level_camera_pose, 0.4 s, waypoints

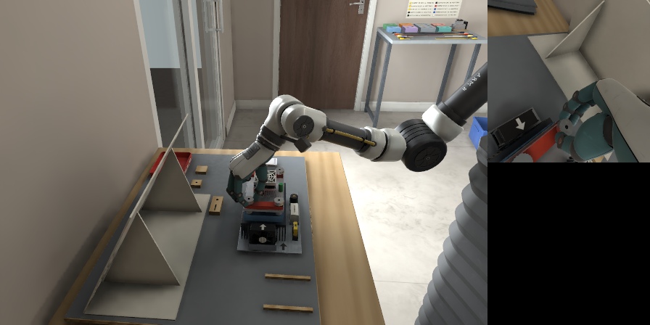R 0 514 681, 0 100 0, -92 0 -39, 15, tips 16 32 124, 23 61 125, 6 62 125, -10 40 58, -21 40 53. Base. Camera 1466, -1 52 85, 100 2 0
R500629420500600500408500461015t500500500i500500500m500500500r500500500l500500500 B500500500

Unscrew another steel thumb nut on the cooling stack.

R500628420500600500444500417000t499512496i499495498m500494498r499502498l500501498
